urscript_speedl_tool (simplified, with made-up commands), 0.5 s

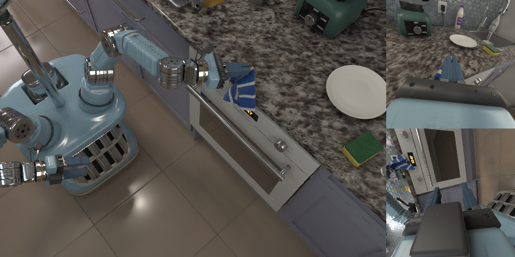R -358 1102 415, 85 44 28, -36 88 -31, 52. L 157 848 627, 97 17 19, 19 0 -98, 2. Camera 1851, 0 89 45, 100 0 0

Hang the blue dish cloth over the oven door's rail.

right: speedl(in_tool([0.000, 0.000, 0.000, 0.00, 0.00, 0.00]), a=5)
right: rq_move(115)
left: speedl(in_tool([-0.002, -0.002, 0.007, 0.00, 0.00, 0.00]), a=5)
left: rq_move(245)
